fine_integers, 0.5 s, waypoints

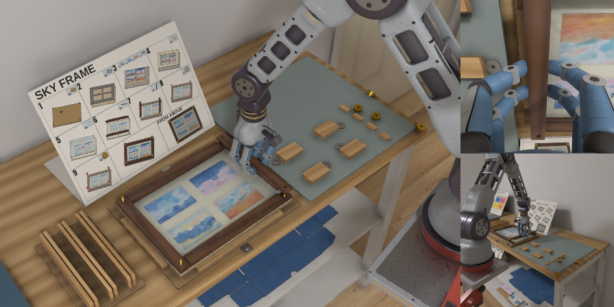R 764 110 858, -5 1 -100, 14 99 0, 19, tips 19 -17 146, 18 19 146, -18 18 145, -18 -17 145. Base. Camera 155 914 1919, 45 -53 -72, -76 -65 0
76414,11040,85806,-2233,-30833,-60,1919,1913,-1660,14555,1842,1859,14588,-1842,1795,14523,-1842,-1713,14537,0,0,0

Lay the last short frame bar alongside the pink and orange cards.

76324,10900,85077,-2202,-30788,-64,402,1851,1024,13167,1742,-2164,12249,-1942,-2076,12158,-1942,2097,12245,4,15,2
